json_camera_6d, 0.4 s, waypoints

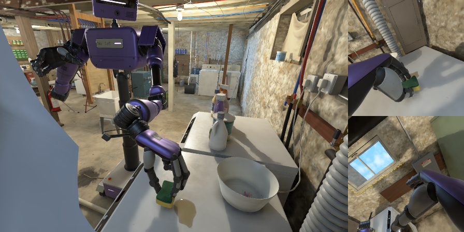R -672 -305 912, 63 60 -48, -74 28 -61, 168, tips 26 -19 216, 37 182 218, 7 183 219, -22 184 213, -49 181 180. L -27 285 614, 13 99 9, -95 9 31, 41, tips 26 -46 218, 42 -112 219, 11 -114 219, -17 -71 109, -38 -70 98. Camera 1585, 1 -92 -38
{"right": {"position": [-0.672, -0.305, 0.912], "rotation": [0.233, -0.746, -0.624, -0.738, 0.283, -0.613], "gripper": 0.168, "thumb": [0.026, -0.019, 0.216], "index": [0.037, 0.182, 0.218], "middle": [0.007, 0.183, 0.219], "ring": [-0.022, 0.184, 0.213], "little": [-0.049, 0.181, 0.180]}, "left": {"position": [-0.027, 0.285, 0.614], "rotation": [-0.298, 0.126, -0.946, -0.946, 0.093, 0.311], "gripper": 0.041, "thumb": [0.026, -0.046, 0.218], "index": [0.042, -0.112, 0.219], "middle": [0.011, -0.114, 0.219], "ring": [-0.017, -0.071, 0.109], "little": [-0.038, -0.070, 0.098]}}

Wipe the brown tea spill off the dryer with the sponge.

{"right": {"position": [-0.671, -0.305, 0.912], "rotation": [0.233, -0.747, -0.623, -0.737, 0.282, -0.614], "gripper": 0.168, "thumb": [0.026, -0.018, 0.216], "index": [0.037, 0.182, 0.218], "middle": [0.007, 0.183, 0.219], "ring": [-0.022, 0.184, 0.213], "little": [-0.049, 0.181, 0.180]}, "left": {"position": [-0.023, 0.299, 0.619], "rotation": [-0.298, 0.123, -0.947, -0.946, 0.097, 0.310], "gripper": 0.026, "thumb": [0.026, -0.050, 0.217], "index": [0.042, -0.111, 0.219], "middle": [0.010, -0.112, 0.219], "ring": [-0.018, -0.072, 0.106], "little": [-0.037, -0.070, 0.096]}}
